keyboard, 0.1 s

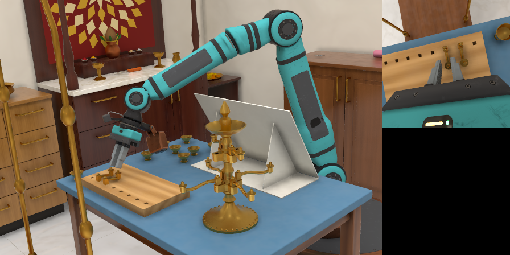R -288 558 1481, -37 86 -35, -67 1 74, 22. Base. Camera 642, -2 29 96, 100 7 0

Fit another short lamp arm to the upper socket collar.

-
